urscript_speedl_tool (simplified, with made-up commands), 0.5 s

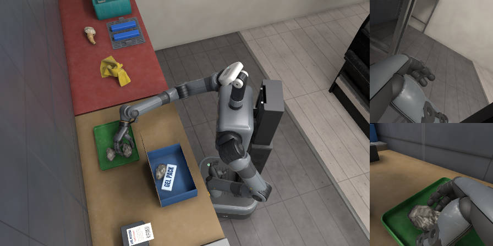R -361 1499 828, 31 81 -49, -76 -10 -65, 53, tips 17 10 124, 27 82 125, 6 77 125, -13 40 66. L 203 1809 866, 66 46 59, 70 -10 -71, 65, tips 17 -6 124, 27 -87 125, 6 -87 124, -13 -40 67. Base. Camera 2343, -2 83 56, 100 2 0

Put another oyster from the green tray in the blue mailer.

right: speedl(in_tool([0.000, 0.000, 0.000, 0.00, 0.00, 0.00]), a=5)
right: rq_move(179)
right: set_thumb([0.001, -0.001, 0.000])
right: set_index([-0.003, -0.017, 0.000])
right: set_middle([0.000, -0.008, -0.001])
right: set_ring([0.000, 0.000, 0.000])
left: speedl(in_tool([0.000, 0.000, 0.000, 0.00, 0.00, 0.00]), a=5)
left: rq_move(80)
left: set_thumb([0.000, 0.000, 0.000])
left: set_index([0.000, 0.000, 0.000])
left: set_middle([0.000, 0.000, 0.000])
left: set_ring([0.000, 0.000, 0.000])
set_base([0.000, 0.000, 0.000])
